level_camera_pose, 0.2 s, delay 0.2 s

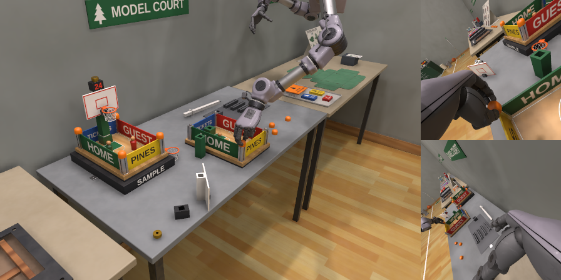R 318 344 2059, 33 48 -81, -90 43 -11, 96, tips 15 -12 123, 26 105 124, 5 106 125, -16 106 122, -40 102 103. L 134 635 1133, -1 100 1, 63 0 78, 18, tips 15 -31 124, 22 -62 125, 5 -64 126, -12 -43 56, -28 -40 51. Base. Camera 753, 0 49 87, 100 -1 0
R579586765533548419410543489096t500500500i500500500m500500500r500500500l500500500 L533659533499600501563500578018t500500500i500500500m500500500r500500500l500500500 B500500500

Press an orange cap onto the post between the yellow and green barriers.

L537664534499600501563500578003t505460480i498522491m500521490l500501500
